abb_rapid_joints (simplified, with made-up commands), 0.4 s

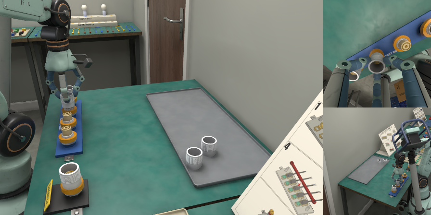R joints -54 -36 135 -11 73 -154, 148 128 88, -1 0 -100, -86 -50 0, 33, tips 0 -25 146, 20 12 146, -22 12 146. Torso joints 23. Base. Camera 237 -691 444, 23 86 -46, 97 -26 0
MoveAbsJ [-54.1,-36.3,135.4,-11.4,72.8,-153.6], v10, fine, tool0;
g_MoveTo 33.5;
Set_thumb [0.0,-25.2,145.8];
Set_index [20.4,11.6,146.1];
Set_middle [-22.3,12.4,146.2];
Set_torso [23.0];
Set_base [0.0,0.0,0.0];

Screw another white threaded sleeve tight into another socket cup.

MoveAbsJ [-53.6,-36.0,136.5,-11.4,71.3,-153.8], v20, fine, tool0;
g_MoveTo 18.4;
Set_thumb [0.0,-14.5,141.9];
Set_index [5.8,4.2,139.2];
Set_middle [-7.2,3.7,139.2];
Set_base [-0.1,0.1,0.0];
